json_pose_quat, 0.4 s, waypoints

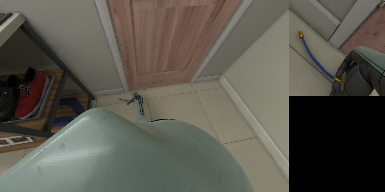R 386 482 20, 0 0 -100, 51 86 0, 1, tips 22 40 128, 24 68 130, 8 52 79, -13 49 70. Base. Head 43 60. Camera 79 45 1021, 37 34 -87, 68 -74 0
{"arm": {"position": [0.386, 0.482, 0.020], "rotation": [0.001, 0.266, 0.964, 0.000], "gripper": 0.001, "thumb": [0.022, 0.040, 0.128], "index": [0.024, 0.068, 0.130], "middle": [0.008, 0.052, 0.079], "ring": [-0.013, 0.049, 0.070]}, "base": [0.000, 0.000, 0.000], "head": [0.742, 1.049]}

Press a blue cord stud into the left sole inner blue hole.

{"arm": {"position": [0.386, 0.481, 0.024], "rotation": [0.000, 0.267, 0.964, -0.001], "gripper": 0.000, "thumb": [0.023, 0.045, 0.126], "index": [0.025, 0.063, 0.128], "middle": [0.008, 0.054, 0.076], "ring": [-0.013, 0.051, 0.067]}, "base": [0.000, 0.000, 0.001]}
